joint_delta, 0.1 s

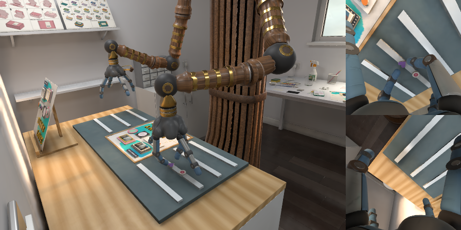R joints 80 13 -65 111 12 -115 -11, 522 -430 156, 0 -1 -100, 100 0 0, 195, tips 0 -110 179, 146 0 158, 0 109 178, -146 0 158. L joints 59 40 -90 86 40 -87 29, 643 292 55, 0 0 -100, -100 0 0, 32, tips 0 26 178, 146 0 158, 0 -26 179, -146 0 158. Torso joints 614. Base. Camera 1046 874 505, -55 -75 -36, -79 60 -6

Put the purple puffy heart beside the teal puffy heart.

Rt500500500i499500500r500500500 L499499500496498503499499i500500500m500500500r500500501 B500500500
